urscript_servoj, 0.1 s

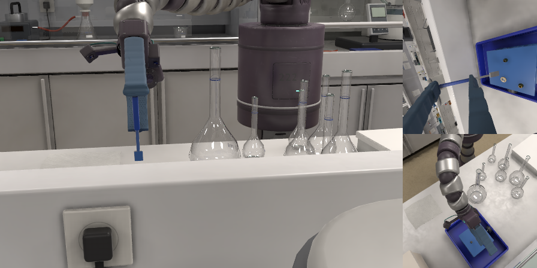R joints 51 35 -4 -5 32 21 -138, 795 -504 212, 74 0 -67, -67 1 -74, 82. Torso joints 306. Camera 1618 -506 439, -95 13 -29, 14 99 0
servoj([0.8883, 0.6068, -0.0762, -0.0944, 0.5563, 0.3663, -2.4163])
rq_move(74)
set_torso([0.306])

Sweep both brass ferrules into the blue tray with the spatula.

servoj([0.8792, 0.5731, -0.0649, -0.0358, 0.6367, 0.3242, -2.5097])
rq_move(96)
set_torso([0.304])
